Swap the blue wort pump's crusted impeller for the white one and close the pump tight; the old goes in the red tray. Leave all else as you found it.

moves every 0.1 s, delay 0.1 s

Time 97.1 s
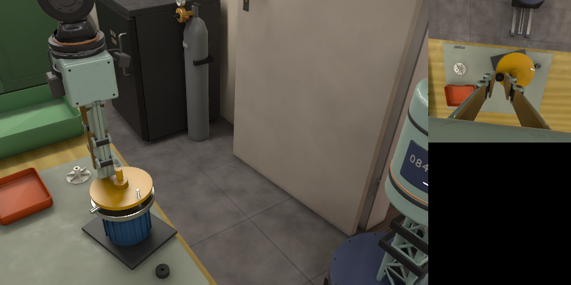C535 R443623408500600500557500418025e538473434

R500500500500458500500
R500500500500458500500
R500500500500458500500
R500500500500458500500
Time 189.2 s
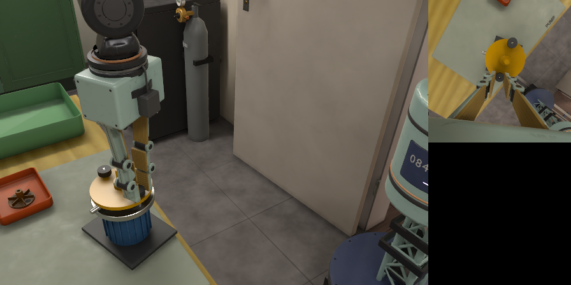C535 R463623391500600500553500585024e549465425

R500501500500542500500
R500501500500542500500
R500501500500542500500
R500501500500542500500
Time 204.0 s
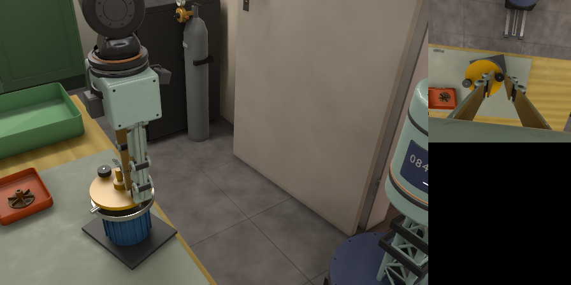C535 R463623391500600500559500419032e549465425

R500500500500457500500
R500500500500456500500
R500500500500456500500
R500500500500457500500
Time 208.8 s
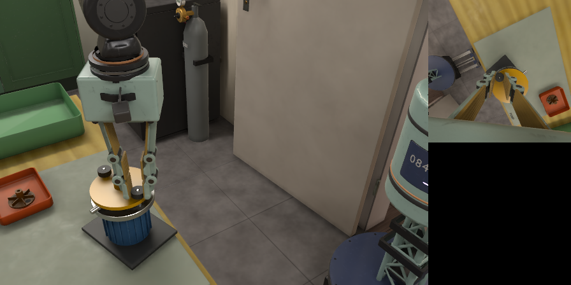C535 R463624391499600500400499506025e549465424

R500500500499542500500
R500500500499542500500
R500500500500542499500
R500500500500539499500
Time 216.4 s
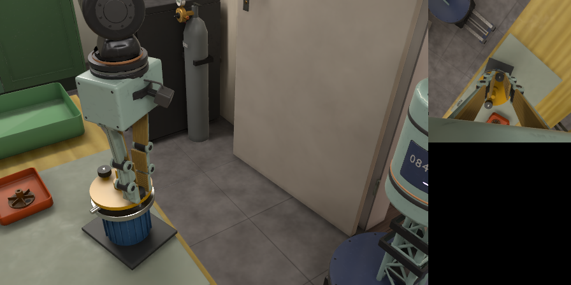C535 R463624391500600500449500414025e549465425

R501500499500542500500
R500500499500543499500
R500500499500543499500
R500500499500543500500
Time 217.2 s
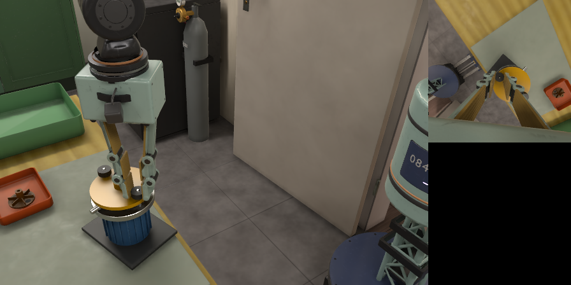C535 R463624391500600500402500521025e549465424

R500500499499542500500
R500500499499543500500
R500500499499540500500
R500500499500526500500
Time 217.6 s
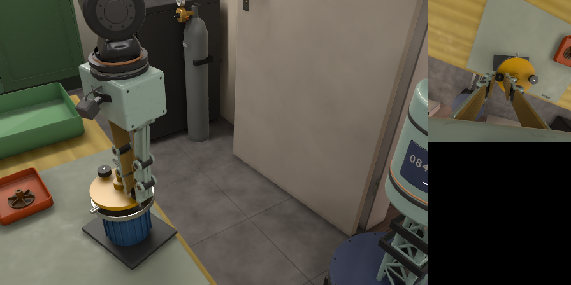C535 R463624391500600500432500573025e549465424

hold
hold
hold
R500500500499500500510
R500500499499500500507
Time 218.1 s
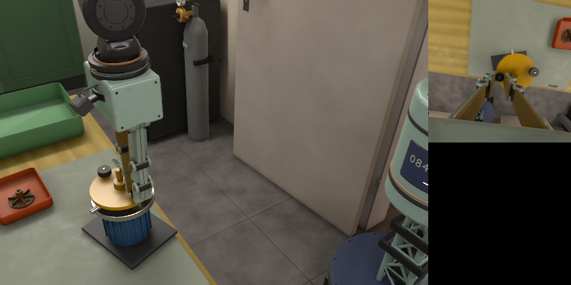C535 R463624391500600500444499583025e549465424

hold
R500500500
R500500501500490500500
R500500501500474500500
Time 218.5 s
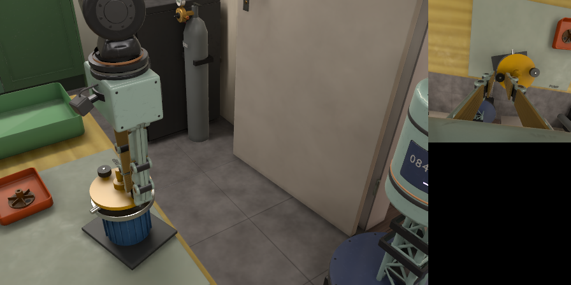C535 R463624391500600500444500583032e549465424

R500500500500462500500
R500500500500457500500
R500500500500457500500
R500500500500457500500
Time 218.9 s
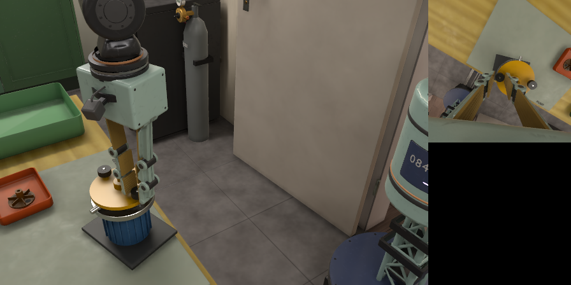C535 R463624391500600500413500548032e549465425

R500500500500457500500
R500500500500457500500
R500500500500458500500
R499500500500458500500
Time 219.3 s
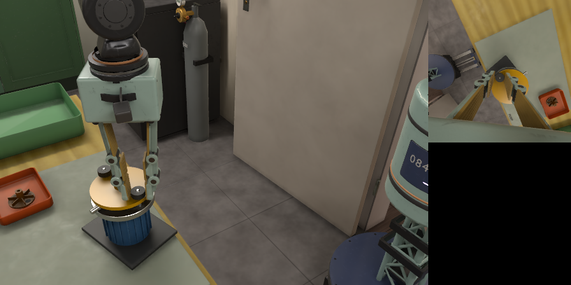C535 R463624391500600500401500488032e549465425

R499500500500458500500
R500500500500457500500
R500500500500457500500
R500499500500457500500
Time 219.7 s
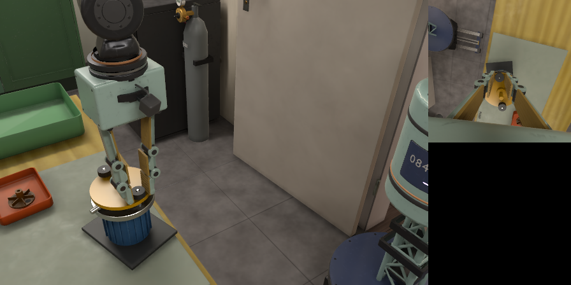C535 R463624391500600500426500433032e548465425

R500500500500458500500
R500500500500458500500
R500500500500458500500
R500500500500457500500
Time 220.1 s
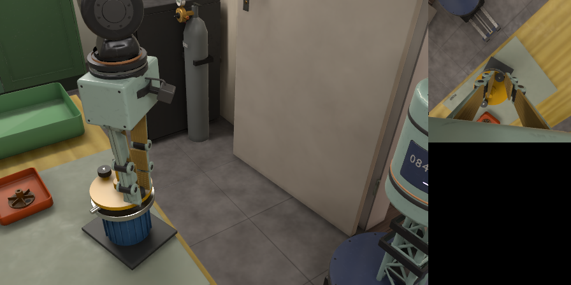C535 R463624391500600500478500402032e548465424

R500500500500457501500
R500500500500457501500
R500499500500458500500
R500500500500458500500
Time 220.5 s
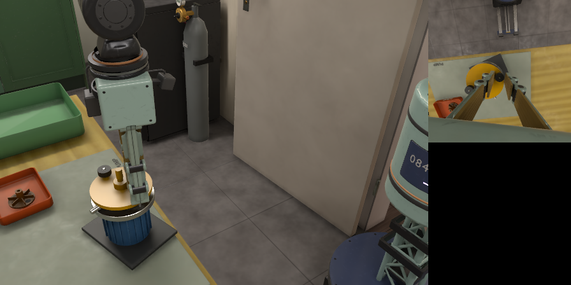C535 R463624391500600500539500408032e549465424

R500500500500457500500
R500500500500457500500
R500500500500457500500
R500500500500458500500
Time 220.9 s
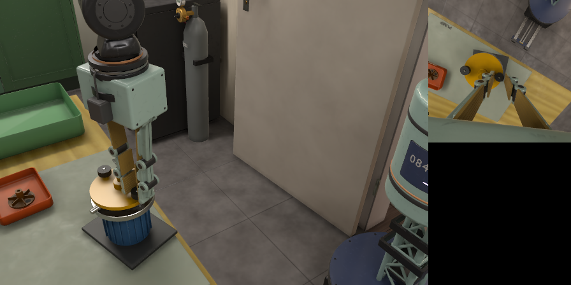C535 R463624391500600500585500448032e549465425

R500500500500457500500
R500500500500467500483
R500500500500484500500
R500500500500498500500
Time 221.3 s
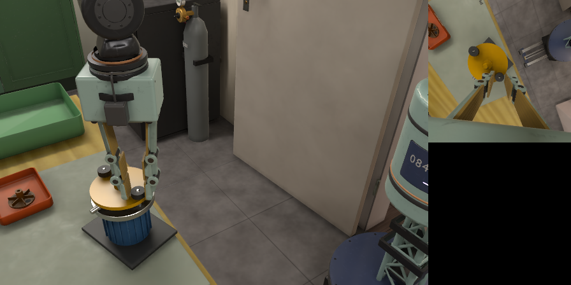C535 R463624391500600500600500503032e549465425

R500499500500504500500
R500500500500514500500
R500500500500528500500
R500500500500539500500
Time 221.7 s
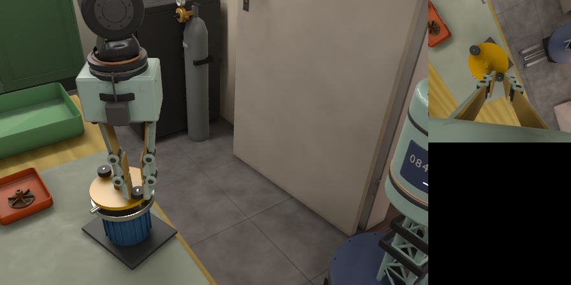C535 R463624391500600500600500498024e549465425

R500500500500543500500
R500500500500543500500
R500500500500543500500
R500500500500543500500
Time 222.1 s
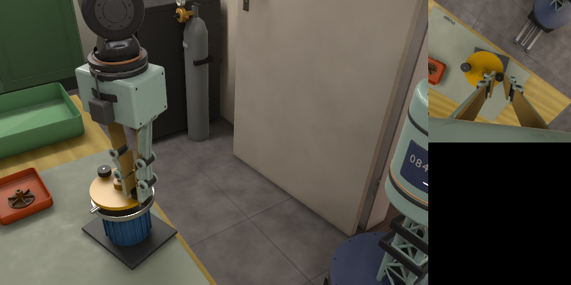C535 R463624391500600500582500442024e549465425

R500500500500543500500
R500500500500542500500
R500500500500543500500
R501500500500542500500
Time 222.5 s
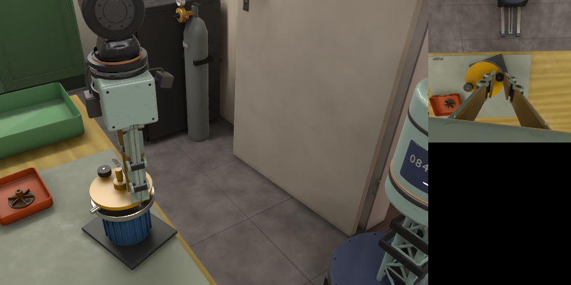C535 R463624391500600500533500406024e549465424

R501500500500542500500
R501500500500543500500
R500500500500543500500
R500500500500543500500
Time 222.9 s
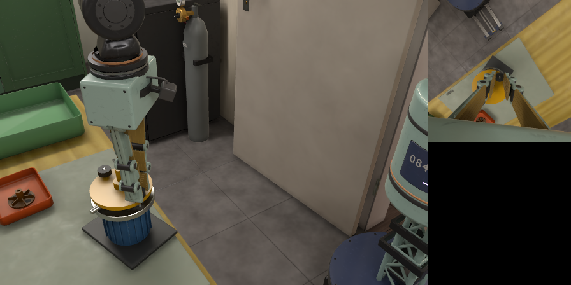C535 R463624391500600500472500404024e549465425

R500500500500542499500
R500500499500542499500
R500500499500543500500
R500500499500537500500
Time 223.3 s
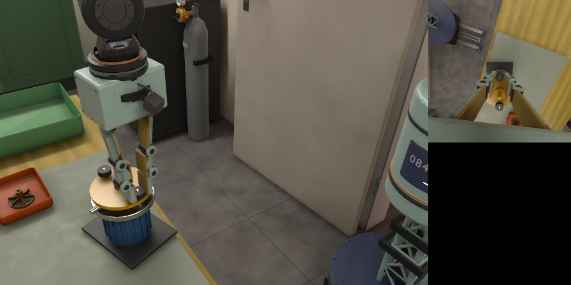C535 R463624391500600500422500438024e549465425

R500500499500521500500
hold
hold
R500500499500507500500
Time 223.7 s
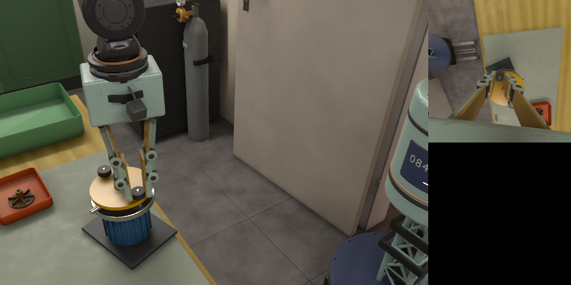C535 R463624391500600500405500468024e549465424

R500500499500514500500
R500500499500517500500
R500500499500517500500
R500500499500518499500
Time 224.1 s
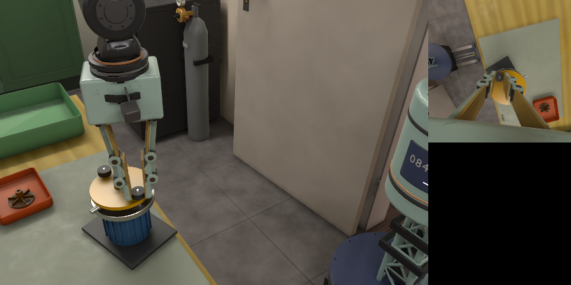C535 R463624391500600500401500483024e549465424

R500500499500518499500
R500500499500518500500
R500500499500518500500
R500500499499518499500
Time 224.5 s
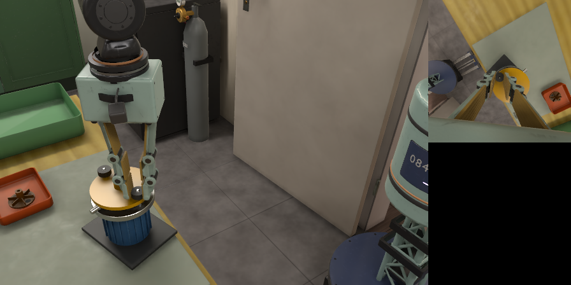C535 R463624391500600500400500509024e549465424

R500500499499519500500
R500500499500519500500
R500500499500519500500
R500500499500519500500
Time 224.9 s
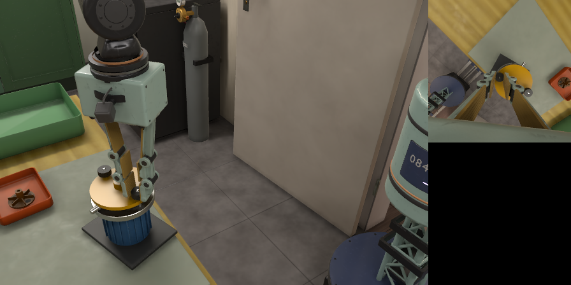C535 R463624391500600500406500534024e549465424

R500500500499518500500
R500500500499514500500
R500500500500510500500
R500500499500509499500
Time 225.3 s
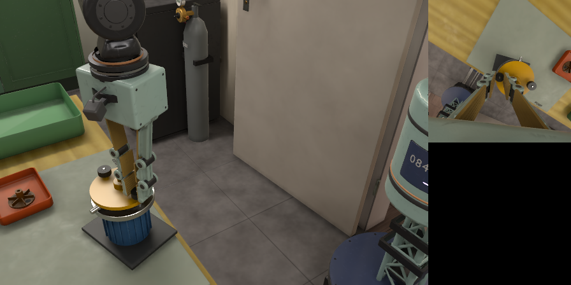C535 R463624391500600500416500554024e549465424

R500500500500500500500
hold
hold
hold
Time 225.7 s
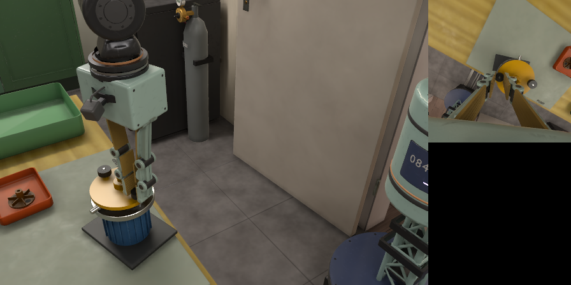C535 R463624391500600500418500557023e549465424

hold
R500500500500499500510
R500500500500499500508
hold
hold
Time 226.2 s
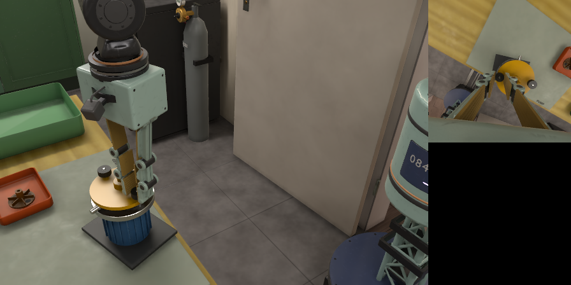C535 R463624391500600500417500556032e549465424

hold
R500495500500498500500
R500486500500496500500
R499481501500489500500
R498483502500478500500
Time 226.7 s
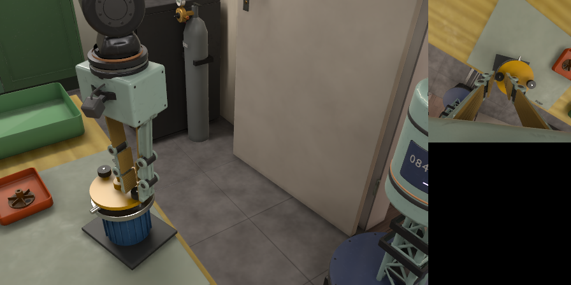C535 R463622391500600500416500554032e550464425

R497488503500469500500
R496488503500464500500
R494489504500462500500
R493491505501462499500
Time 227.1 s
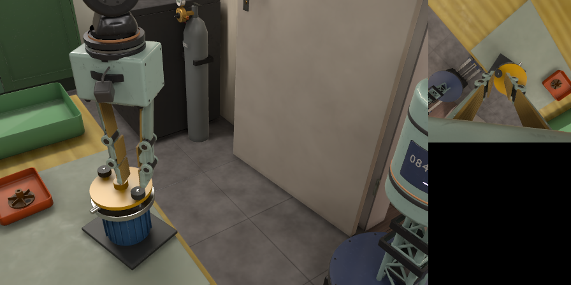C535 R462615392499600500401499516032e552461426

R493493506501462499500
R493494506500462500500
R493495506500462500500
R493495506500462500500
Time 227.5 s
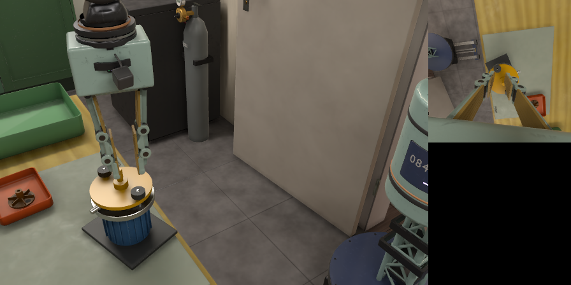C535 R459612395500600500407500462032e551462428

R492496505500462500500
R492497506500462500500
R492498506500462500500
R493498507500462501500
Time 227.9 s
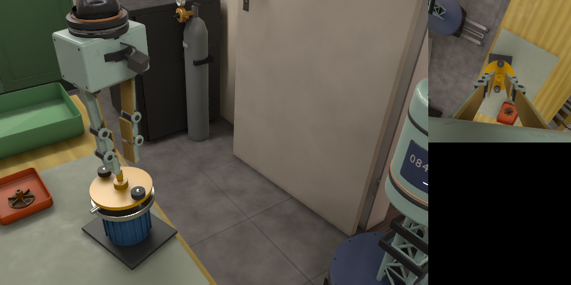C535 R456610397500600500441500419032e550462430

R492497507500463501500
R492498506500463500500
R492499506501462500500
R493500506501462500500
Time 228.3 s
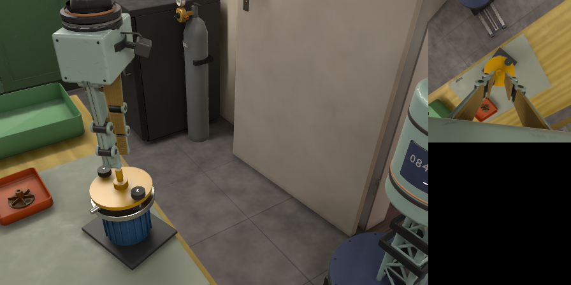C535 R453609400500600499492499400032e548463431

R493499506500462500500
R491501507500462500500
R491502507500462500500
R492501507500463501500
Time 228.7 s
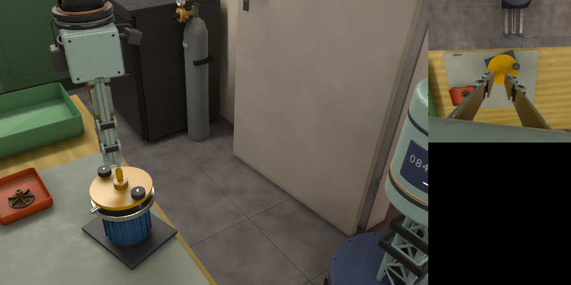C535 R449609402500600500545500411032e546465432

R491502507500463501500
R491502508500462501500
R490505507500463500500
R492507507500465500500
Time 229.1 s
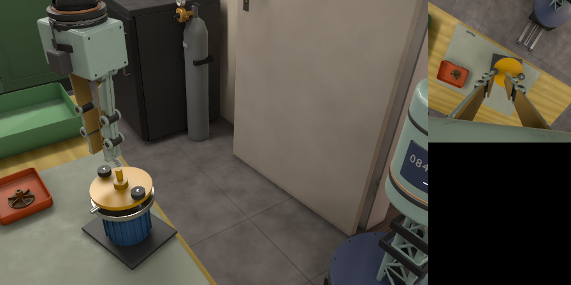C535 R446610405500600500585500448032e544467434

R493510505500470500500
R496511503500476501500
R498511501500485501500
R500511501
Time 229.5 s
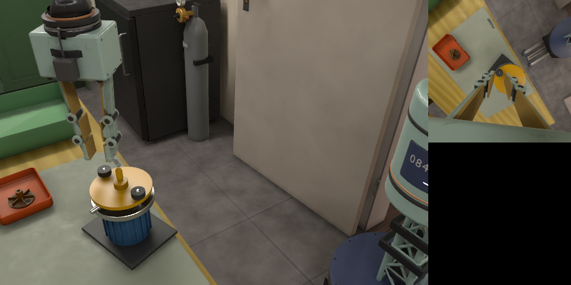C535 R443614407501600500599499489032e541470435

R500509501
R500505500
R500502500
R500501500
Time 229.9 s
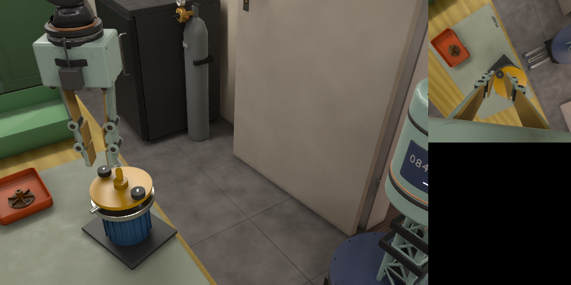C535 R443617408500600500600500494032e540471434

hold
hold
R500507500
R500515500
